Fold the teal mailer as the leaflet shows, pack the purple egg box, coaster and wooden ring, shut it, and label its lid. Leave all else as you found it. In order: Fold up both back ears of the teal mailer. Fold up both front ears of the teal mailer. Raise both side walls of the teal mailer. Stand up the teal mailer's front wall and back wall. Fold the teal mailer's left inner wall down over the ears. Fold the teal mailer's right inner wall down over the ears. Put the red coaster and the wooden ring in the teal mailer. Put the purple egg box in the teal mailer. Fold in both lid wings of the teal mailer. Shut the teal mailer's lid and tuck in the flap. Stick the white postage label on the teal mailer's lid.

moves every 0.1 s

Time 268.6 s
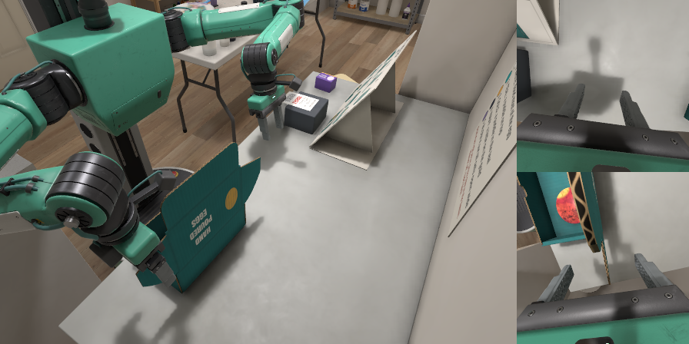C546 R450628321506599509582500443097e359602329 L510647437518597487442500419056e522598534

L524500549
L524500548
L524500549e491504550
L524500549e488503550
L524500548
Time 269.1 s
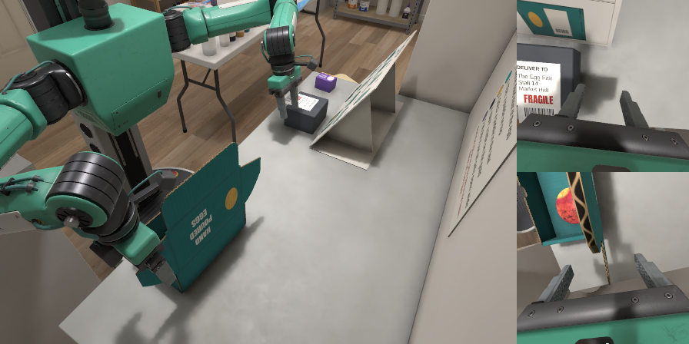C546 R450628321506599509582500443097e359602329 L523647460518597487442500419056e518601563

L524500548
L525500549500501500500
L524500549
L524500548
L524500547e480505532
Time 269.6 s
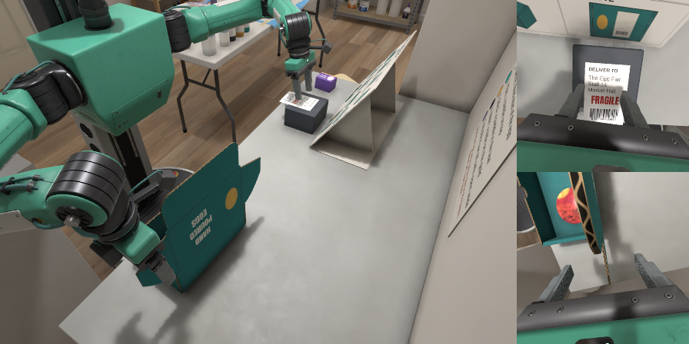C546 R450628321506599509582500443097e359603329 L538647489518597486441499419056e507606587

L524500547e479504531
L524500548e479502527
L524500548
L524499548
L524500548
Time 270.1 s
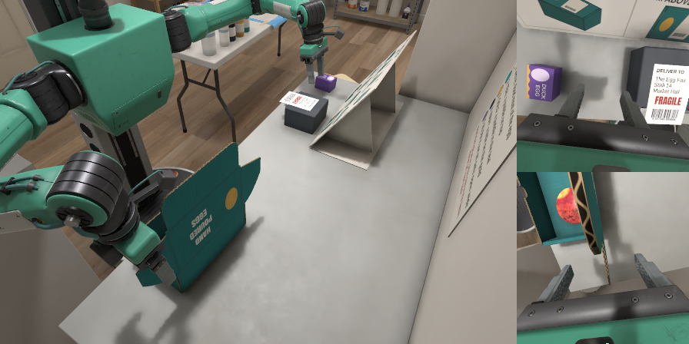C546 R450628321506599509582500443097e359603329 L551648515518597486441499419056e495608603

L524500547
L523501545
L518504537
L513508527
L507512515
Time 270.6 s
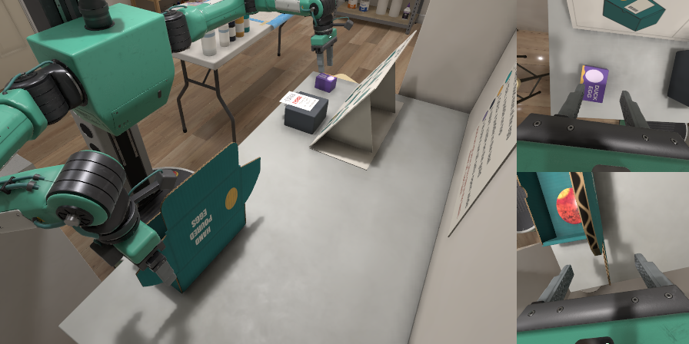C546 R451628321506599509582500443097e359603329 L562650537518597486441499419056e488611610

L502515505
L499509500
L499502500
L499499500
hold
L499499500500501500500
